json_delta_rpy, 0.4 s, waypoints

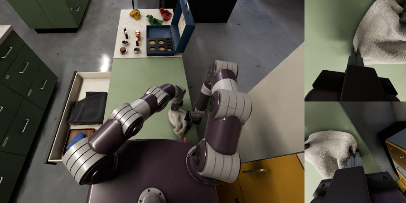R 343 -255 142, 0 0 -100, -37 -93 0, 4. L 453 -157 143, 1 -1 -100, -98 22 -1, 5. Base. Head 0 60. Camera 9 -2 1023, 50 0 -87, 0 -100 0

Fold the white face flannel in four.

{"right": {"position": {"x": 8.3, "y": 5.4, "z": 68.6}, "rotation": {"roll": 0.1, "pitch": -0.1, "yaw": 13.5}, "grip": 0.02}, "left": {"position": {"x": -0.2, "y": 19.5, "z": 70.1}, "rotation": {"roll": -0.1, "pitch": 0.4, "yaw": 1.7}, "grip": 0.00}, "base": {"forward": 0.1, "left": 0.0, "turn_left": 0.0}}
